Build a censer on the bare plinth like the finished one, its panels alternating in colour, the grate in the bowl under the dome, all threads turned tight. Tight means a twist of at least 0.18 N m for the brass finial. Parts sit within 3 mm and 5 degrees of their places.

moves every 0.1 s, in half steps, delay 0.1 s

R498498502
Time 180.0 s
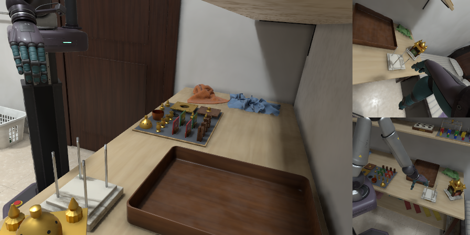C523 R407549421500600500555500416096t515488623i521606624m504606625r487607622l472604602e380421485

Rm500498500
Ri498500500m500481499r500489501l500498501
Ri496500500m500456485r500458494l502476507
Ri495500500m502444462r502436467l506446496
Rm502458456r503448447l507438468
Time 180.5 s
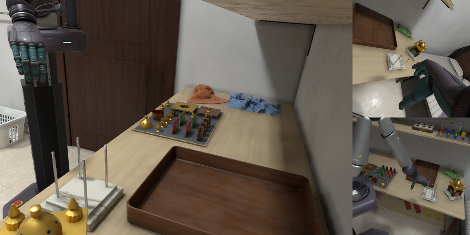C523 R407549422500600500555500416081t515488623i518606624m504562610r488564615l474578609e380420485

Ri498500500m502481468r502475456l504461454
Rl502488462
Rm500498493
Rm500500495r500501495l501500494
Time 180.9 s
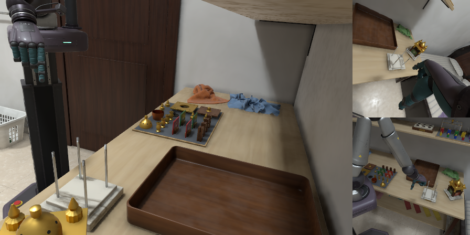C523 R407549422500600500555500416072t515488623i516605624m506544579r490539571l478539563e380420485

R500490502r500500498l500500498
R507474503t500501500i500499500r500501496
R530468512t500504501i500496501
R562476523500498498500t500514503i500487503m500500498r500500497l500500498
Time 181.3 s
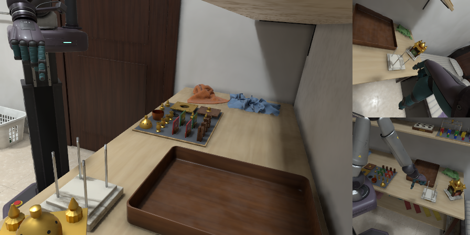C523 R408547422500600500555500417071t515489623i516604624m506544574r490540567l479539560e379420486

R598492534500496500500t500507502i500493502m501500500r500500499l501500500
R621504541502494500500t500510502i500490502m500500498r500500498l501500499
R632510544502494500500t500501499i500499499m500500501r500500501l500500501
R634510547t500501499
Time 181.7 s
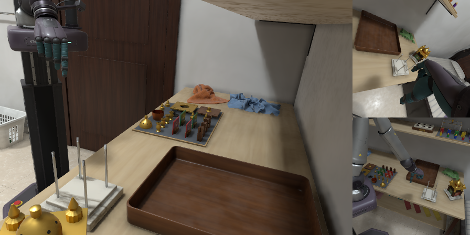C523 R426546428500600501557501418053t515500626i516592627m506544573r490540565l479539559e386420491

R634510549500496498500i500501499l500500501
R633510552500494498500t499503499i499497499
R631510554500494498500i499495500
R629512556502494498500t500505500i500494500
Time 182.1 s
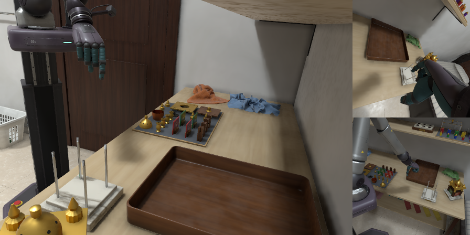C523 R446548435500600501559501419052t515501624i515592625m506544574r490540566l479539560e397423496

R628512558502494498500t500510500i500494500
R628512562t500507500i500494500
R627512565500494498500t500511500i500490500
R625512569500494498500t500505500i500493500r500500499l500500499
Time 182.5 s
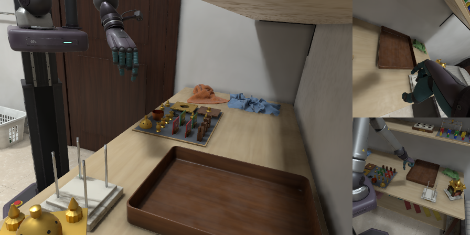C523 R470550446501600502562501421038t515510624i515583625m506544574r490540566l479539560e411430504

R621512571500494498500t501515499i501484499m500500497r500500497l500500498
R620514576502494498500t500508500i500494500m500500501r500501500l501500500e551540533
R617514580502492498500t500509500i500495500m500500501r500500501l501500501e548540525
R615514582504490497500t500501500i499498500e543540520
